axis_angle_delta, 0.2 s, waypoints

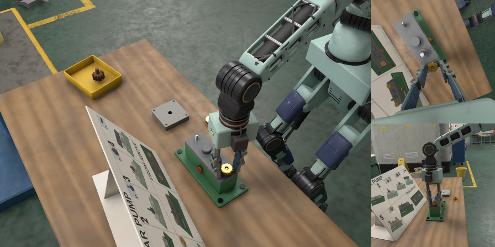R 612 204 103, 0 -1 -100, -99 17 0, 39. Camera 926 619 840, -29 -60 -75, -89 45 -1

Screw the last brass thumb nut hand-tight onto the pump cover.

position: 0.0 0.1 1.1; rotation: 0.00 0.00 1.00 4.3
